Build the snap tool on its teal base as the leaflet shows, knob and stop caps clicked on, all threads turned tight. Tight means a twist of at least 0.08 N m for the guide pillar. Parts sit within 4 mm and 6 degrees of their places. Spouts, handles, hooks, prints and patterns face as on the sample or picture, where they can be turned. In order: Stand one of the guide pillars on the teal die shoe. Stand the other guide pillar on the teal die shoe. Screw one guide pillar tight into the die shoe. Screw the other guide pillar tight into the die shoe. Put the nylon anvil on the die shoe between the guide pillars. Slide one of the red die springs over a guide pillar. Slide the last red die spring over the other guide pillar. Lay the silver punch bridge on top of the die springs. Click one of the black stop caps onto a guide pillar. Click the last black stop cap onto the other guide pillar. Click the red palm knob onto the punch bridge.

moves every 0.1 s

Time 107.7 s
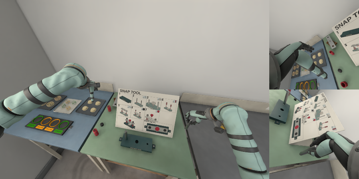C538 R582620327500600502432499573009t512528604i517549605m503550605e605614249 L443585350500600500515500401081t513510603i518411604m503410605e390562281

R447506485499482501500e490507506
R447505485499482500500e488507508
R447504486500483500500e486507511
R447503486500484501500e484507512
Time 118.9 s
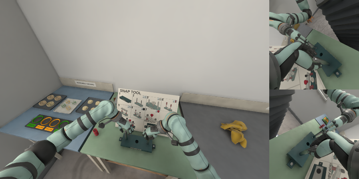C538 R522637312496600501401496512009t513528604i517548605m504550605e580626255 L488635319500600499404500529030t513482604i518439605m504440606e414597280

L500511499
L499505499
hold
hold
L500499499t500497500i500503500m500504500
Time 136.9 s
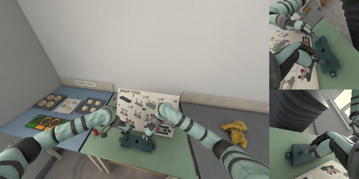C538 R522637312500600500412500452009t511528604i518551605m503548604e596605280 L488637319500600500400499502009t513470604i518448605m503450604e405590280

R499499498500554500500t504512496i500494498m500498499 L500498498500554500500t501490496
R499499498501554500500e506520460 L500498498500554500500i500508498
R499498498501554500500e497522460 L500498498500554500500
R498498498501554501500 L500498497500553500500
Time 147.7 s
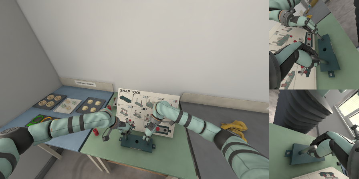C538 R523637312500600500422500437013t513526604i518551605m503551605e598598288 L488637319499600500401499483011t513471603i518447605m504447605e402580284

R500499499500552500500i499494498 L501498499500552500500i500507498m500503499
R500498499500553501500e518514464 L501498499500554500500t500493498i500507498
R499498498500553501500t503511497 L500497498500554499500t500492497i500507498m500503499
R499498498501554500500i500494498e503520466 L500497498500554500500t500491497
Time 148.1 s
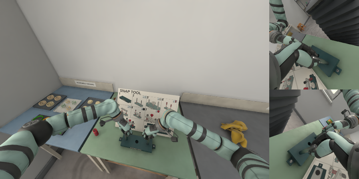C538 R522637312500600500401500512009t511528604i517551605m504549604e606603273 L488637319500600500420500559009t513471604i518449605m503449604e415579291

R498498498501554500500t504511497 L500498498500554500500t500490497
R498498498501550501500e482529472 L500498498500550500500i500504499
R498497499501531501500 L500498498500531501500
R498497499501512500500 L500498498500511501500
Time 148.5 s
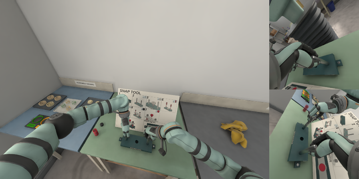C538 R522637312499600500429500571009t511528604i518551605m504549604e601613261 L487637319501600500474501597009t514472604i518450605m503450604e432577296

hold
hold
Rt504509498i499496499 Lt499491497i499503499m500501500
Rt501503500i500499500 Lt500497499i500501500
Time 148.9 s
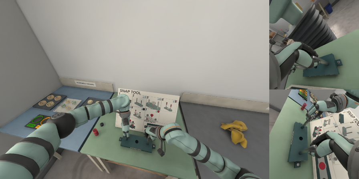C538 R523637312500600500431500573010t511528604i518551605m504549604e600614261 L488637319501600500476501597009t514472604i518450605m503450604e433577296

Rt500499500i500501500m500501500 Lt500501500i500499500m500499500
Ri500501500m500502500 Lt500501500i500499500m500498500
Rt500499499i500502500m500503500 L499498498t500501500i500498500m500497500
Rt501498499i500503500m500503500 Lt500502500i500497500m500497500
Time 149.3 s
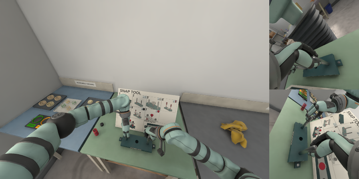C538 R522637312500600501431500572013t510525604i518552605m504551604e600614261 L488637319501600500476501597014t514475604i518448605m503448605e433577296

Ri500502500 Li500498500
Ri500501500m500502500
R499499499500499500500t500499500m500502500 L499499499500499500500m500499500
R500499499500495500500t501499501i500501501m500503501 L500499499500495500500t499501500i500499500m500498500
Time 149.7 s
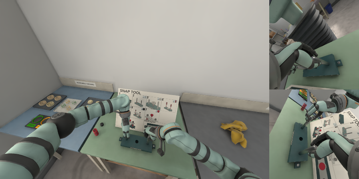C538 R522637313500600500431500572017t511524604i518554605m504553604e600614261 L488637319500600500475501597017t514476604i518447605m503446605e433577296

R500499499500488500500 L501499500501488500500i500498500
R499499499500471500500i500501500 L501499500501472500500
R499499498500456500500e514473527 L499498500500456500500t499501500
R499498499500450500500i500501500e507475530 L498498500500450500500
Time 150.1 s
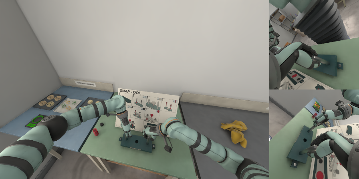C538 R522637312500600500407500538020t512523605i518555605m504555605e606606268 L488637320500600500439499579019t513477604i518445605m503444605e422579294

R499498500500449500500e497480533 L497499499500448500500
R500498500499448500500 L498499499500448499500
R500498499499448500500e481486536 L498498499500448499500i500499501m500499501
R499497499500448500500 L498498499500448499500
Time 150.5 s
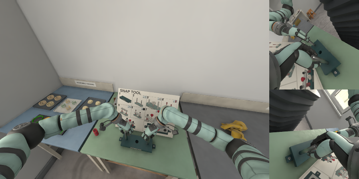C538 R523637312500600500408500461020t512523605i518556606m504556605e602598283 L488637320499600500401499512020t513477604i518444605m503444605e406579287

R499498499500448500500t501500500 L498499498501448499500e480498488
R500498499500448500500 L499499497500449500500
R499498499500451500500 L500498498500453499500
R499498499500470499500 L500497499501470499500
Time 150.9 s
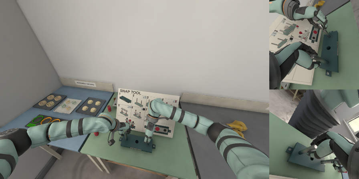C538 R522637312499600500461500408020t513523605i518556606m504556605e590592297 L487637319499600499420499440021t513477604i518443606m503443606e400582282

R500498499500490499500 L500498499501489499500
L501499499501498500500
Rt500503500i500496500m499498500 Lt500498501i500504500m500503500
Rt500505500i500494500m499495500 Lt500496501i500507500m500506500
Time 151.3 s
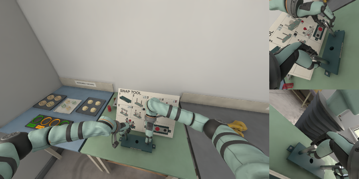C538 R522637312500600500470500405019t513523605i518555606m504555605e588591299 L488637320500600500426500432020t513477604i518444606m503444606e400584281

Rt500505500i500494500 Lt500495500
Rt500505500i500494500m500495500 L499498499t500493499i500502499m500506499
Rt500500499i500499500m500495500 Lt500497499i500505498m500501499
Rt501513495i499490496m501497498 Lt501489496i499511496m500503498
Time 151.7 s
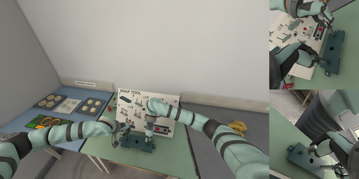C538 R522637312500600500470500405011t513526605i518551606m503549605e588591299 L488637320500600500426500433011t513472605i518447606m503450605e400584281

Rt503526488i498481491m501494496 Lt502477490i498520493m500506497
Rt505535481i498476487m501491494 Lt504470484i498525489m501509496
R499498499500504500500i500475488m500492496 L499498499500504500500t503477489i499521491m501505498
R499498499500523500500t504530485i502477489m500493497e512510487 L499499499499523501500
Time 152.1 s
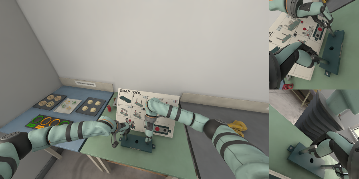C538 R522637312500600500467500406007t513529604i517550605m504547604e589591298 L487637319500600500425500434006t512469604i518448606m504453603e400583281

R499499498500543500500t502523490i499482492m500496498 L500499498499543501500t503478490e502475513
R500499498500552500500t503525489i499481491 L500499499500552500500t505475488i496523490m500505498
R500499498500554500500t503528486i500478489 L501498499500554499500t507473486i495524489m500507497
R499499498501554500500t505531484i503475488m501495498 L501498498500554499500t508470483i495526487m500508496
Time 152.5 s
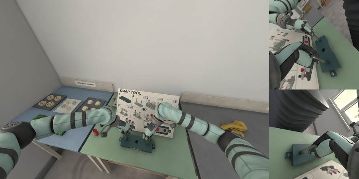C538 R522638312500600500413500452007t510529604i513551605m503547603e600597285 L487637320499600500400499501005t511469603i520449606m504453604e404576287

R499499499501554500500t507533482i503475487m501494497e521513465 L501498498500554499500i496526487
R499498498500554500500i500476488 L501498497500554499500t507470484m501506497
R500498498500554500500t511531483m500494497e505520468 L501498496500555500500t505471485i497525488m501503498
R499498498501554501500 L500498496501555500500t503472485
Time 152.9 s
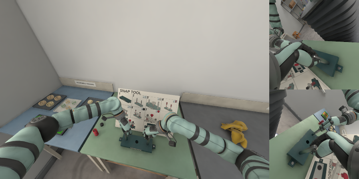C538 R522637312500600499405501531002t504533602i518548605m504547603e607603270 L488637319501600499433501574005t516470604i517448606m504457602e421577293

R499497498501550500500t512528485i498479489e483530473 L499498495501551500500t500473487i499523490m500499500
R499497498501531500500t513524487i498480490 L499498495501532501500t499475487m500497501
R499497497501511500500t513521489 Lt496476488m500496502
Rt513519491i498481491m500496498 L498498496t495477489i499522490m500495502
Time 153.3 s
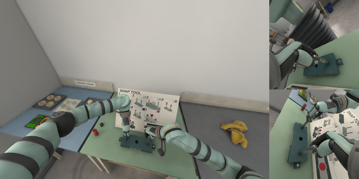C538 R522637312499600500431499572000t502537600i518548604m504545603e602612261 L488637319501600500475501597003t520469604i518448606m504459601e433575296

Rt513518492i499482491 Lt494477489
L499498497500500500500
hold
Ri500482491 Lt493477489
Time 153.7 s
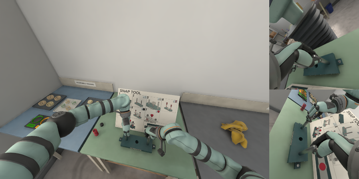C538 R522637312499600500431499572000t502536600i515548604m504545603e602612261 L489637319501600499475501597003t519469604i516448606m504459601e433575296

Rt513521491i501480491m500494498
L499498497500500500500t492477489m500494503
hold
Ri498478490m501493497 Lt491478489
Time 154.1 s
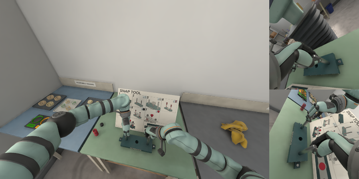C538 R523637312499600501431499573000t503537601i518548605m504545604e602612261 L489637319502600498475502597003t519469604i516448606m504458602e433575296

hold
Rt512520491i498479490m500494497 Lt492478490
Rt506509496i499490496m500498499 Lt495489496i501511496m500497501
Rt500499500i499500500m500501501 Lt500501500i500499500m500499500
Rt500498500i499501500m500502501
Rt501498500i499502500m499503500 L499498497t499501500i499499500m500497501
Rt501498500i500502500m499503500 Lt499501500i499498500m500496501
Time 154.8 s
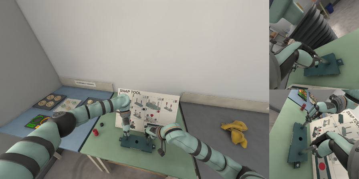C538 R522637312499600501431499573002t501535601i518551606m504547605e602612262 L489637319502600498475502597007t520472604i516446606m504459601e434576296

Rt501497500i500502499m500504499 Lt499502500i500497500m500494501
Rt506490502i500506499m500507500 Lt496505500m500488503
R499499499500500499500t510488503 Lt493505500i502499499m500486503
Rt513488503i500503500m500505501 Lt493504500
